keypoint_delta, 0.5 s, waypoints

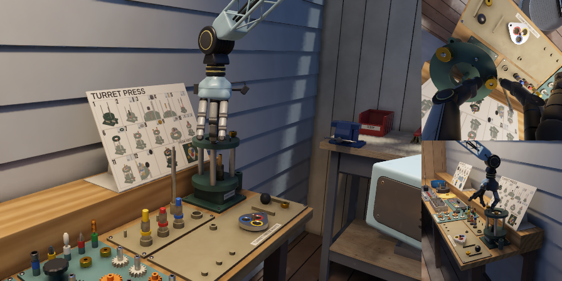R 14 249 1105, -1 100 -5, -8 -5 -100, 37, tips 0 -31 176, 30 125 157, 0 29 178, -30 125 157. Camera 488, 0 24 97, 100 -2 0

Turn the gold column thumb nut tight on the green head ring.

R500501500498499482501501518t500509499i500500500m500491499r500500500
